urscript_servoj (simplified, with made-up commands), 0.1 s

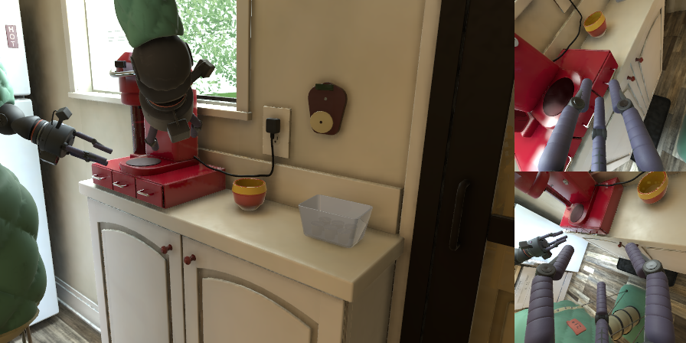R joints 34 -4 28 131 82 43 29, 401 -185 254, 56 65 -51, 68 -72 -16, 74. L joints 34 15 46 109 101 51 -8, 456 154 137, 63 -67 -39, -74 -67 -4, 27. Torso joints 404. Camera -91 -790 381, 75 60 -26, 63 -78 1
right: servoj([0.5899, -0.0730, 0.4847, 2.2882, 1.4337, 0.7490, 0.5060])
right: rq_move(69)
left: servoj([0.5878, 0.2705, 0.8009, 1.9062, 1.7576, 0.8860, -0.1353])
left: rq_move(188)
set_torso([0.404])

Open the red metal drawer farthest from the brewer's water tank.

right: servoj([0.3752, 0.0112, 0.5514, 2.2228, 1.5984, 0.5637, 0.5463])
right: rq_move(70)
left: servoj([0.4899, 0.3506, 0.9469, 1.7795, 2.0479, 0.8613, -0.3718])
